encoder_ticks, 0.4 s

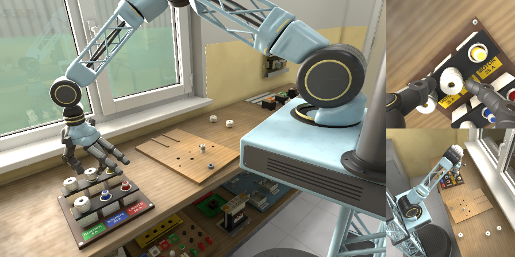R joints -4 56 40 93 -45 48 -150, 680 369 99, -1 0 -100, -84 -54 1, 47, tips 0 -36 176, 30 125 157, 0 34 178, -30 125 157. Torso joints 551. Camera -50 644 544, 60 -69 -41, -77 -64 -5
2000,2687,2499,3108,1535,2597,344,47,0,-36,176,30,125,157,0,34,178,-30,125,157,551

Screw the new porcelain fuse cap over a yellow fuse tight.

2005,2694,2508,3106,1522,2602,295,47,0,-37,175,30,125,157,0,34,178,-30,124,158,551
